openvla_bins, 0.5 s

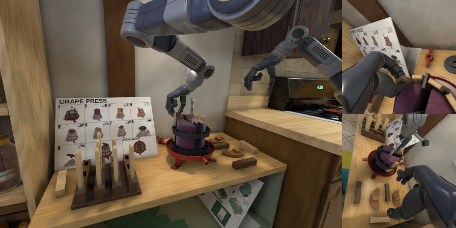R 386 -115 712, -3 97 24, -99 -6 12, 69, tips 15 4 124, 24 89 126, 6 88 125, -10 40 66, -21 39 59. L 22 -2 759, -4 97 25, 93 13 -35, 7, tips 15 -35 124, 23 -57 125, 6 -57 125, -10 -42 56, -22 -42 51. Base. Camera 383, 4 -97 -23

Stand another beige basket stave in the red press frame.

128 128 128 128 128 128 184 128 128 128 128 128 128 128 128 128 128 128 128 128 128 128 128 138 130 128 128 128 0 128 128 128 128 128 128 128 128 128 128 128 128 128 128 128 128 128 128
